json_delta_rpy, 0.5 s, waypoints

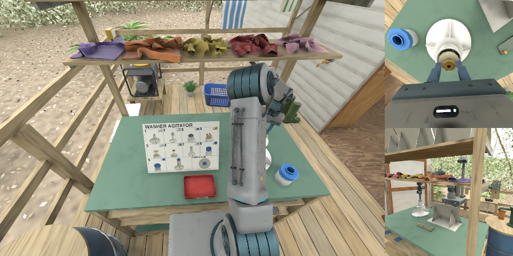R 531 -265 249, 1 0 -100, 58 82 1, 39. Base. Camera 4 145 824, 70 -4 -71, -6 -100 0

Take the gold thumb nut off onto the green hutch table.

{"arm": {"position": {"x": -0.1, "y": -0.2, "z": -0.2}, "rotation": {"roll": 0.0, "pitch": 0.0, "yaw": 0.9}, "grip": 0.00}}
